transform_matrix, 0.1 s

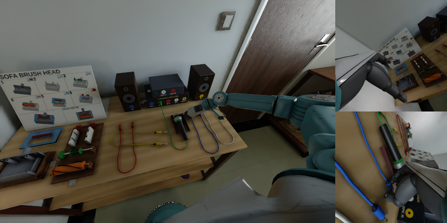R 527 -334 4, 48 -5 -88, 13 99 1, 2, tips 17 33 107, 18 58 107, 6 43 67. L 418 379 418, 0 0 -100, -100 0 0, 96, tips 15 12 123, 21 -106 124, 4 -106 125. Base. Head -23 47. Camera 161 -31 531, 63 -27 -73, -39 -92 0
right matrix: -0.869 0.126 0.479 0.527 0.114 0.992 -0.055 -0.334 -0.482 0.007 -0.876 0.004; gripper: 0.002; thumb: 0.017 0.033 0.107; index: 0.018 0.058 0.107; middle: 0.006 0.043 0.067
left matrix: -0.001 -1.000 0.003 0.418 -1.000 0.001 0.000 0.379 0.000 -0.003 -1.000 0.418; gripper: 0.096; thumb: 0.015 0.012 0.123; index: 0.021 -0.106 0.124; middle: 0.004 -0.106 0.125
base: 0.000 0.000 0.000
head: -0.405 0.821

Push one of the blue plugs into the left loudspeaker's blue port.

right gripper: 0.000; thumb: 0.019 0.046 0.100; index: 0.020 0.049 0.102; middle: 0.006 0.043 0.064
head: -0.402 0.820
